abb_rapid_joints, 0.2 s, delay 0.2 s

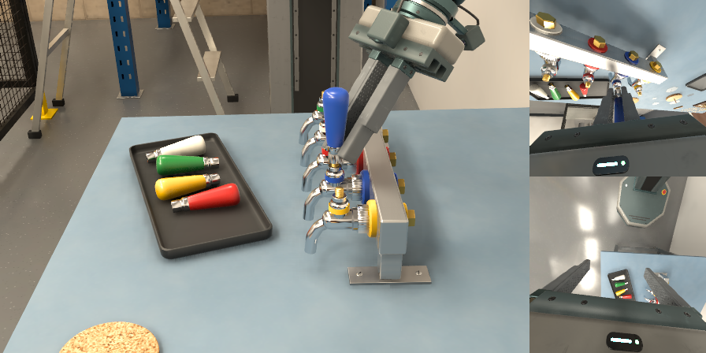R joints 119 46 -90 118 -63 98 -106, 478 -211 361, 0 0 -100, 0 100 0, 128. L joints 66 21 -54 67 68 -65 -17, 848 74 114, 41 -49 -77, 78 63 1, 18. Torso joints 737. Camera 1564 73 471, -87 -11 -48, -11 99 -4
T_ROB_R: MoveAbsJ [118.5,45.5,-89.9,117.8,-62.7,98.3,-105.6], vmax, fine, tool0;
T_ROB_R: g_MoveTo 128.0;
T_ROB_L: MoveAbsJ [66.0,21.0,-54.3,67.5,68.4,-65.3,-17.0], vmax, fine, tool0;
T_ROB_L: g_MoveTo 17.9;
Set_torso [737.3];

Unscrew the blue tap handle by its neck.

T_ROB_R: MoveAbsJ [118.4,45.5,-90.0,117.8,-62.8,98.3,-105.6], vmax, fine, tool0;
T_ROB_L: MoveAbsJ [62.2,16.3,-55.4,81.0,32.5,-76.6,38.1], vmax, fine, tool0;
T_ROB_L: g_MoveTo 6.5;
Set_torso [738.3];
